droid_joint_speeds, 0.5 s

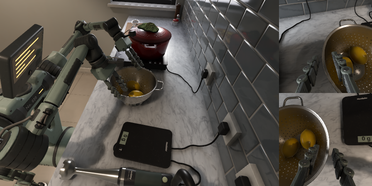R joints 121 19 -79 94 -82 98 98, 522 27 143, 42 8 -90, -30 -93 -22, 34. L joints 144 67 -113 110 -76 65 38, 577 249 140, 64 -30 -71, -20 -95 22, 34. Torso joints 228. Camera 636 -454 599, -5 73 -69, 99 10 3

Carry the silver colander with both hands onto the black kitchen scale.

[-0.06, 0.02, -0.04, 0.07, -0.05, -0.06, 0.04, 1.00, -0.07, 0.01, -0.03, 0.05, -0.07, -0.08, 0.04, 1.00, 0.000]
